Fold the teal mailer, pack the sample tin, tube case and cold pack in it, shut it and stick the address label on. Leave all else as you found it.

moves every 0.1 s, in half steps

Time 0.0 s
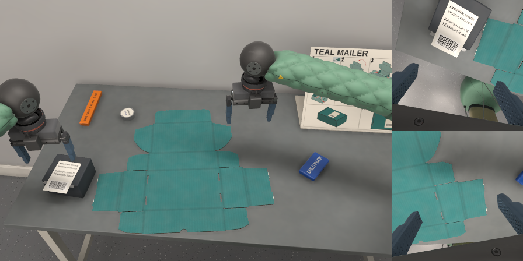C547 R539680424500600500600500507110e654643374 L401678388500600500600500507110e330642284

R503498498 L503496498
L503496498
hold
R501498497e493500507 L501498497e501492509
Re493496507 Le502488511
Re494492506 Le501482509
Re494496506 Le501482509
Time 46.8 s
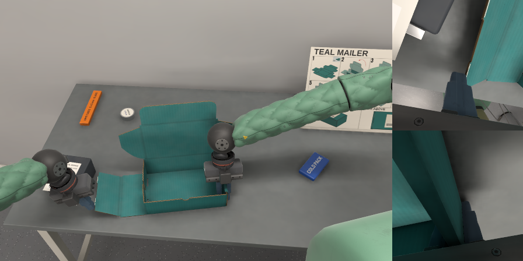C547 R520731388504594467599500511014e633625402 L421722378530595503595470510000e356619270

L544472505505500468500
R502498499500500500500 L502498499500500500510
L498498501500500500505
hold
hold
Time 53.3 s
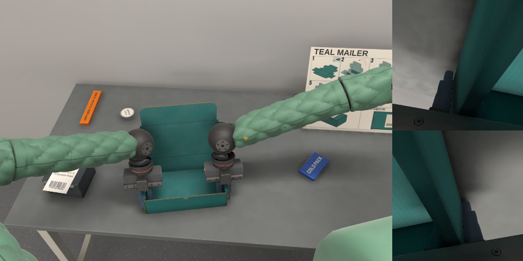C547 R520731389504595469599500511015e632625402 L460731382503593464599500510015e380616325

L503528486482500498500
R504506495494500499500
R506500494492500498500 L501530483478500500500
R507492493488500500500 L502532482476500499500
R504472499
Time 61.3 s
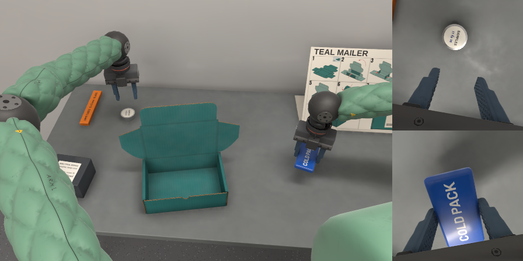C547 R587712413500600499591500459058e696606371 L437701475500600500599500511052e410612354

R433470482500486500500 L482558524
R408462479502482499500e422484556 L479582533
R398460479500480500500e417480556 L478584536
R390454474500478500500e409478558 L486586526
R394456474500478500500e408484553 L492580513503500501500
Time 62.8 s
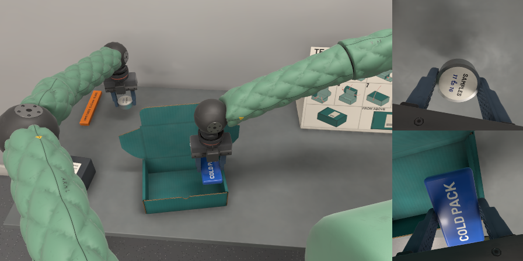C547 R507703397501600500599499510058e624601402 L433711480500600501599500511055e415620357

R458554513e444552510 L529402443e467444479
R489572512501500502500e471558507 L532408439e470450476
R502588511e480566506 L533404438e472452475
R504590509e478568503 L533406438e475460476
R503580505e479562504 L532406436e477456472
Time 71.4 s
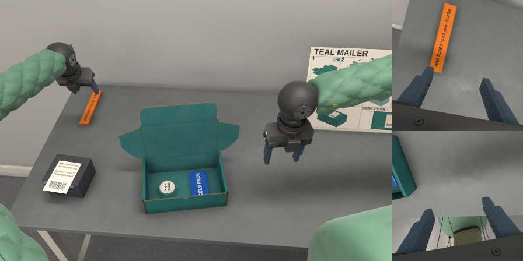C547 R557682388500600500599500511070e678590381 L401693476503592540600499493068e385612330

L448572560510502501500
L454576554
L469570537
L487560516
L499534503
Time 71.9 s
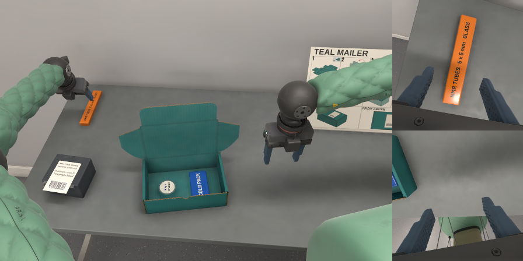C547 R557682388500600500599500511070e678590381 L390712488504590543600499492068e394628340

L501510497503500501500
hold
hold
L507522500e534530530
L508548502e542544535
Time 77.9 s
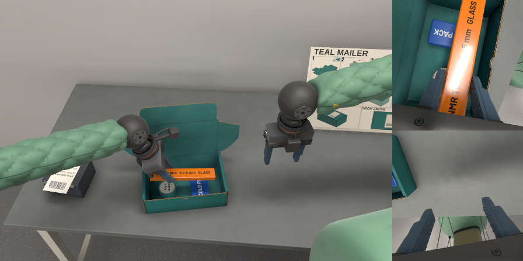C547 R557682387500600500599500511070e677589381 L480706394540592504510500400035e370618309

L500498500
R487490506 L499512503499500496500
R460478516 L502536506501500490500
R431464526 L499558510502498489500
R414456533497500499500 L498572508502498492500e510542515
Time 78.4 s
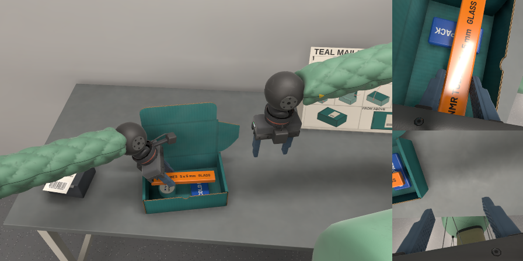C547 R547677392500600500599500511070e670587385 L480715396545589505510500401035e370624308

R408452534492500498500 L497566507
R408450534487500499500e401488539 L501550502
R407448533484500498460e400490537 L502532499500500500512
R408450531483500499460e402498533
R408452531483500499460e403506530
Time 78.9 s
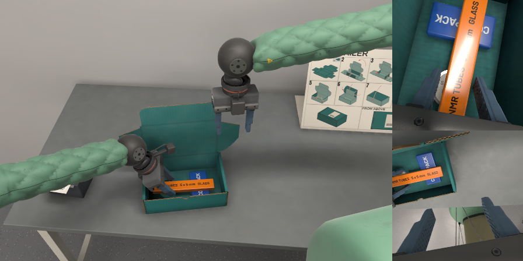C547 R522665401502599486599500511057e646582394 L480725396546589504510500401047e372629310

R409450533483500499460e399508528 L503496498
R408450534483500499460e395512526
R408450534483500499470e394514521
R410452535483500499500e392518518 L502482496497492499500
R413458538483502499500e390520515 L502456492491478501500
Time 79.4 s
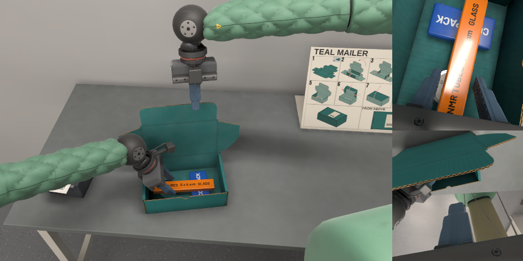C547 R497652411503595470599500511000e621583399 L480723396546589505514498401047e371628310

R428472540484502498500 L503436486487468502500
R454492542487500499500 L501430483484464501500
R482504531 L497434478484464501540
R497502517498500501500 L496434472482464502540
L493440464484464501540e486472475
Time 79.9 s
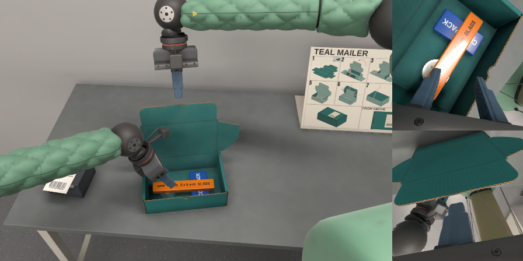C547 R488651419504593463599500510000e607587401 L479707391543590506545485412060e368620305

L488448456484464501540
L482454450484464501539
L475462447484464501500
L467472453484466501500
L455480465484466501500
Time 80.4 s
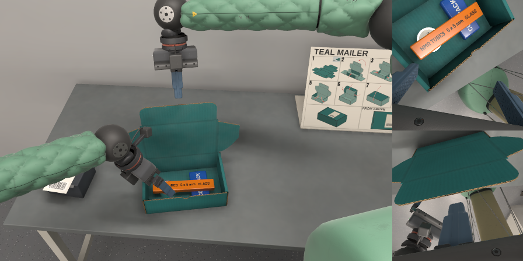C547 R488651419504593463599500510000e607587401 L473698379541591508569475432110e362615291

L445492481482464502500e488494463
L441504501482464502500e491496475
L439512516484464501500e498504489
L443518523484464501500e499508498
L444520527484464501500e503506508
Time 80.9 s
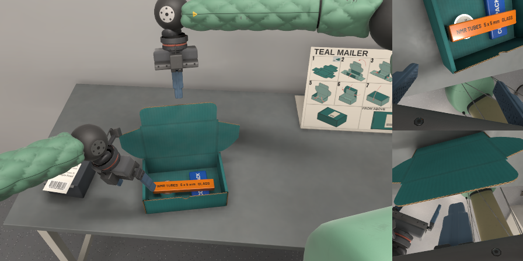C547 R488651419504593463599500510000e607587401 L457699380538592506587467463110e359614282

L447520528484464501500
L448522527484464501500
L449522528485464503500
L455528527485466503500
L471536521485468503500
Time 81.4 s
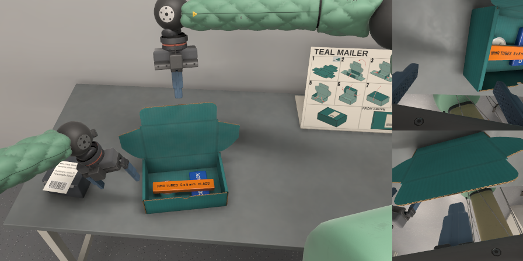C547 R488651419504593463599500510000e607587401 L442707389535594504594465501110e360615283

L487530513489476502500
L498512504496488501500
hold
L502496496
hold
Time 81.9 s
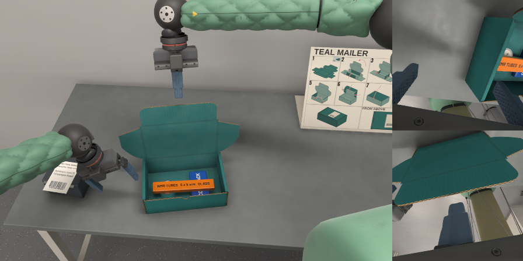C547 R488651419504593463599500510000e607587401 L441711390534594504593465510110e360616285

R502498499
hold
R504498499 L504498499
hold
hold
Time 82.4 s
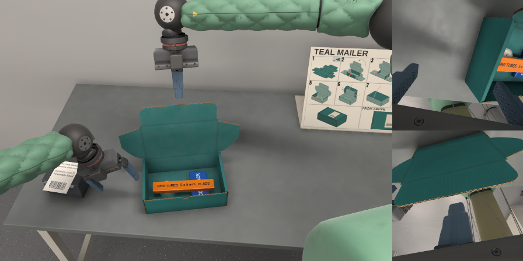C547 R488651419504593463599500510000e607587401 L441711390534594504593465510110e360616285

hold
R504518499 L514520500501500502500e511508531
R504536499 L525544502e514512543
R504540502 L523550502
R503524501 L510536501
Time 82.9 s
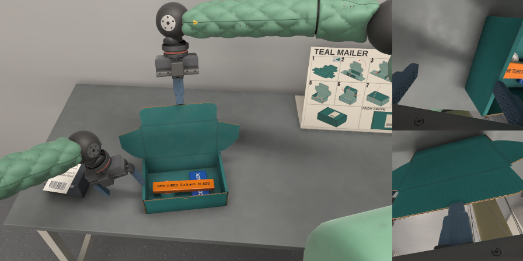C547 R488658420504593463599500510000e607590401 L445719391534594504593466510110e362618290

R504512488 L501518497
R505502478
R505504471
R505508468e494508502
R506516465e494508502
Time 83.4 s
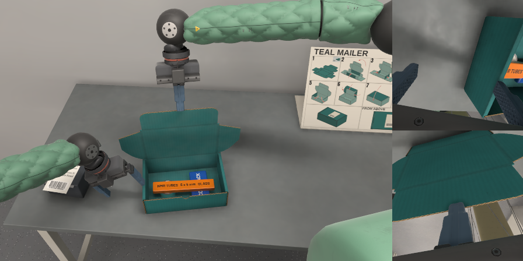C547 R489659414504593463599500510000e608590401 L445719391537593505592463510110e362619289

R506522462
R506532462
R507542467
R506552472
R505552475
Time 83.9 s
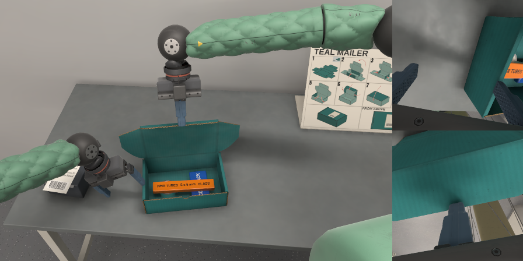C547 R490666405504593462599500510000e610593402 L445719391537593504592462510110e362620290

R506546477513500501500
R506548480524500504500e497494499
R504550488529500505500
R503552501528500503500
R502554513530500502500
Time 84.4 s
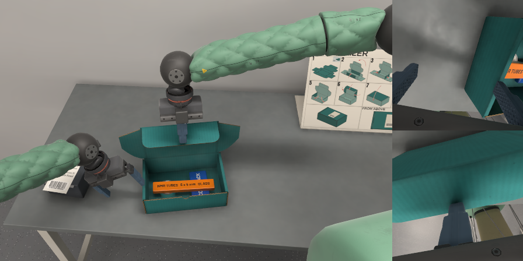C547 R490679403502598482599500510000e611591402 L445719391537593505592463509110e362619289

R500550522530500502500
R500540529525500502500
R500530529521500503500
R502518521513500501500
R502502503
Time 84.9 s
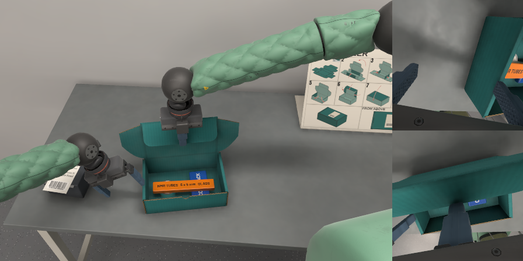C547 R489687409500600499599500511000e609591401 L445719391537593504592463510110e362619289

R506480470e493488497
R509462441e498474494 L501506497
R509452441e500472493 L498486497
R506450455 L492458496
R505446463 L487422499499504506500e498474494
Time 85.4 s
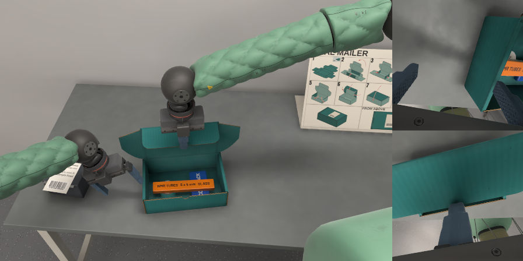C547 R491679398500600500599500510000e611583400 L444716390535594504593465510110e361618288

R508444468499498503500 L487398502501508502500e497468492
R519432485498494511500 L489388502500512500500e499468491
R533426510496488519540 L488392500499512498500e499470496
R550446539494484523540 L491392504499512498500e502480499
R557466565493484526540 L494386513501512497500e504470507
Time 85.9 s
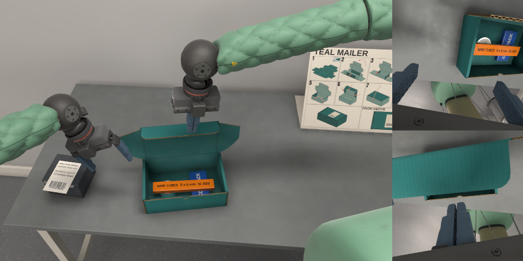C547 R496662398489599497598512518001e627579397 L440688391536593501593464501110e360609283

R563502574492484524540 L508402526499512496500
R559508579493484526540 L521410543499510496500
R558516577493484526540 L539430563499510498500
R551518567494486523540 L553456573499512498500e540478598
R540522550496488519529 L563470578501512497500e547482605
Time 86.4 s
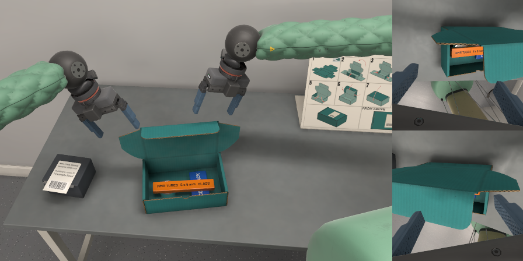C547 R511665418468594488589535530101e651597395 L446669404538592497592461492110e365602295

R526522533498492516500 L566480572501510497500e550490601
R513514513500496507500 L559496550501508497500
L549508530501506497500
L525508510
R501496497 L511502502
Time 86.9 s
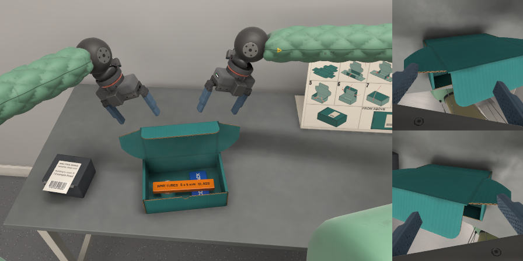C547 R514669423462591485585541533110e656603394 L460668417540591494590459486110e373601311

hold
hold
hold
hold
R502516496e486512507 L502516496501502502500
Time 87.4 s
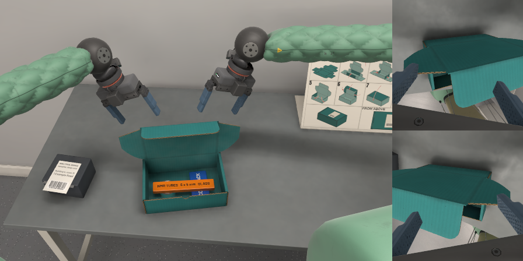C547 R515669423462591485585541533110e656603394 L460669417540591494590459486110e373602312

R502534492500498500500e484518508 L502536492
R502544492 L502546492499502503500
R500544493 L500546493
R501540494 L502540496
R504536495 L502536496500500500500
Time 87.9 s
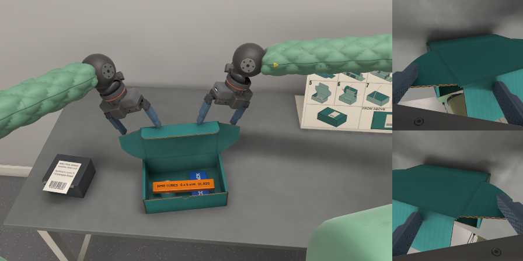C547 R514680422462591485585541534110e655607395 L459680416539592493591460484110e373606312

R503522501501502502500 L504524499499498498500e509514518
R503514501499508503500 L503516501499492496500
R504512495498522504500 L503512493499478496500
R506512487498534504500 L501512487501466497500
R506512484499538506500e513494494 L502512482499462496500
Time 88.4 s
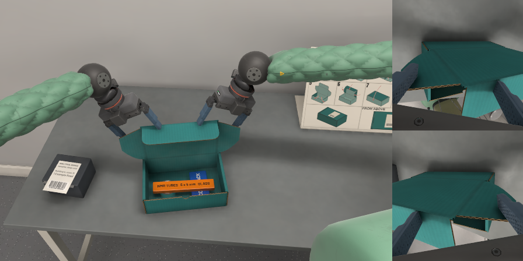C547 R514682420455589491587546519110e659610394 L460682415546589501589454499110e371608309

R505514482499538506500e511498495 L502514482498462494500
R503514483498540508500e517500493 L505514482499460491500
R502516484498540511500 L506516484501460490500
R501516483500538514500 L509516485503462486500e486512471
R499516484500538514500 L509516485503462486500
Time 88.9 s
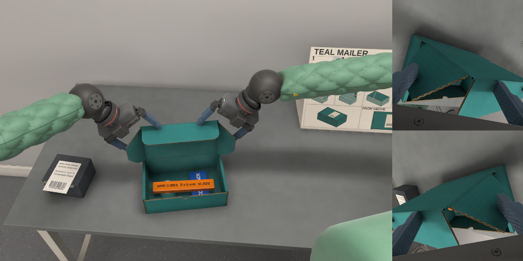C547 R513684416442581508581558491110e666609391 L461684411555581519577442526110e365611298

R498516487501538516500 L510516486503462486500
R497514488503536515500 L511514488504464488500
R498512489502530511500 L509512492505470490500
R497510492501524509500 L508512495504476492500
R498510494500520507500 L508510495503480493500
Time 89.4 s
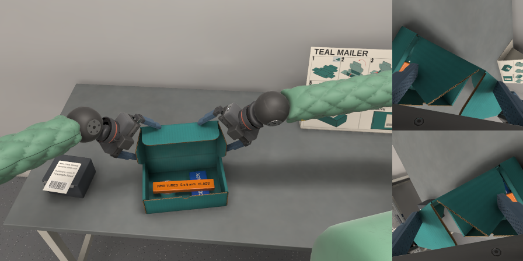C547 R512685414436573525568569475110e670617389 L463685409558573537562431538110e361614288

R498510494503520508500 L508510495501478494500
R496510493504526509500 L511510495504472492500
R493510493506530513500 L511510495508468490500e499492498
R494508494503522508500 L509508496504478492500
hold
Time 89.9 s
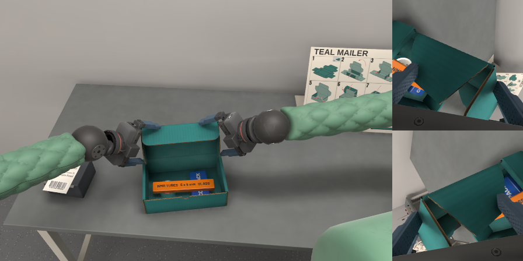C547 R510687413435564542554577466110e671632388 L465687408555564554545423545110e360614284

hold
hold
hold
Re492512503
Re494530499
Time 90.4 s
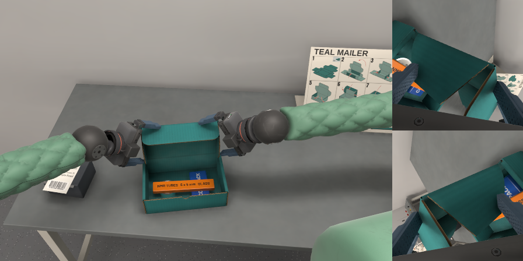C547 R510687413436564542554577465110e671633388 L465687408554564554545423545110e360614284

Re497546495
Re496554493
Re495556492
Re496556491
Re492554491
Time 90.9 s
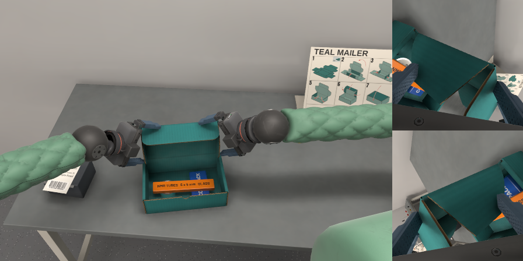C547 R510687413436564542554577465110e672646385 L465687408554564554546423545110e360613284

Re491556489
R498504497e491556489
Re488556489
Re490556488
Re488556486
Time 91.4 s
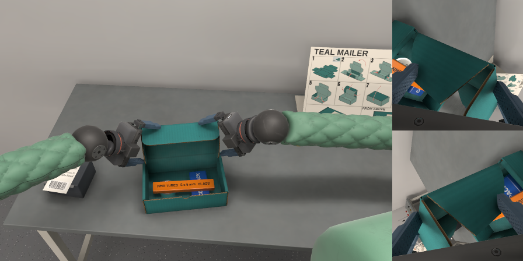C547 R510687413436564542553577465110e671661381 L465687408554564554546423545110e360614284

R501504497499498498500e487556484 L503504498
R502504489502486503500e504538481 L510506489502512499500
R502506477505474508500 L515506478506526494500e499536498
R502506475503470508500 L515508476503530493500e497554492
R503508479501474504500 L513508480501526494500e501556497
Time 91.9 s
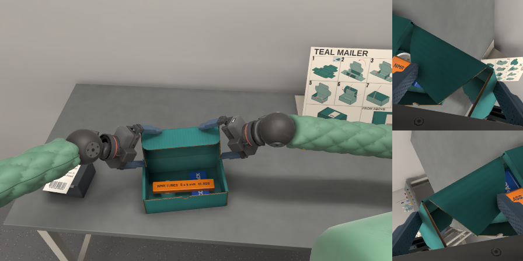C547 R510687410427559534554581475110e675668376 L466687405564560549548420536110e359619281

R501508483499476503500 L511508483501524497500
R502508484501478502500 L511508483500522500500
R502510484500480500500 L511508483498522501500
R502510484499478498500 L512510485498522501500
R501510483497478499500 L509512485498524501500
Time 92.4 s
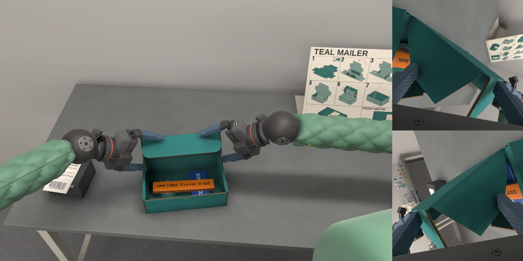C547 R511689405419556518555583489110e679661375 L468689401574557535552418523110e359627279

R499512484497478499500 L509512485498524501500
R499512484498478497500 L512512485497522502500
R498514487499478496500 L510514486496522505500
R498514487498480494500 L510514486497522507500
R497516485498480494500 L510516486497522507500
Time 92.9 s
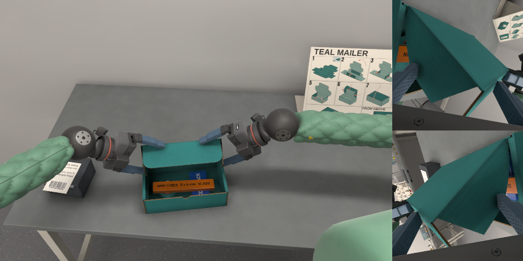C547 R510691402418557502557582499110e680657376 L468691397580557520556418512110e360631281

R498520482497474492500 L512520482497526507500e512506540
R499524477498468489500 L512524478497532509500
R505524471501478480500 L507524471494524520500
R511520466504492469500 L500520467495508532500
R516520463505500463500 L495520460497500540500
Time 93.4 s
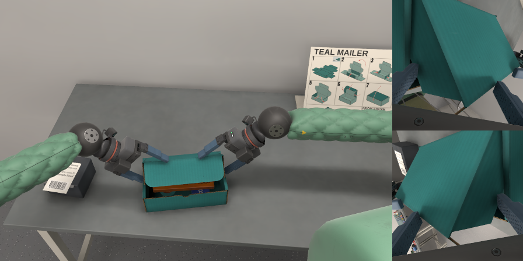C547 R511697395428569490568572510110e676654380 L469697391572569505569428504110e361630286

R517522460505500461500e464462533 L494522458499498542500
R517528465505500461500e456462536 L496526462496500541500e508468526
R516530470505500461500e449468536 L495530467496500541500e512470533
R515530476505500461500 L495530474497500540500e515478541
R514526481505500461500 L496526479497500540500e515478545
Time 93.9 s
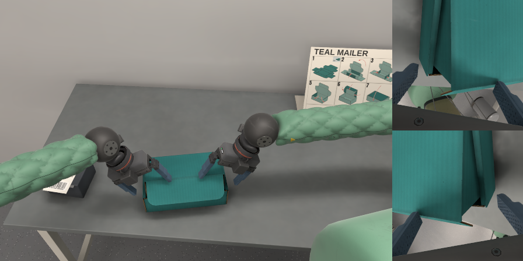C547 R515704387456590494589544513110e666644388 L467704382543590503590456506110e361622289

R513498494505500468500 L495500492496500531500
R513468508504500476500 L489468505498500523500
R512440518502500484500 L488440515499502517500
R511440517501500487500 L490438514498502516500
R510442512500510488500 L476430511e504468507
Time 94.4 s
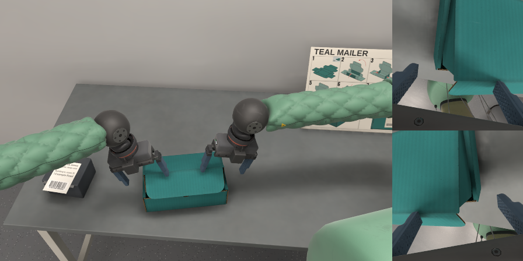C547 R518695391473596496595527513110e659634393 L464695385526596502596474506110e364614295

R510450508495522489500 L458420506500498500500
R508458504493530490500 L447418503
R505460504493534490500e484472508 L448426505501498497500
R501466504491536489500 L446474512499498496500
R497470507491536489500 L444534517499498496500
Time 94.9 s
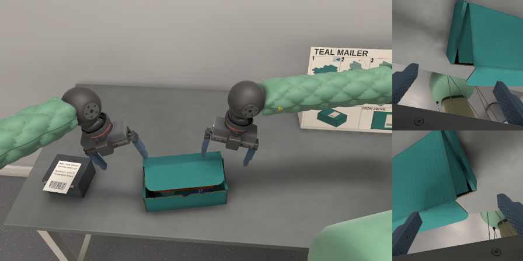C547 R518685392482598496597518483110e655626396 L450681387529596502595471508110e360609285

R488476508491536489500 L448576515499498496500
R481478508492536488500 L458586513502498496500
R479484504492536488500 L471590507502498496500e503532512
R476488504493536490500 L485588503501498497500e506530520
R476492504492534491500 L498574501501498497500e509524528
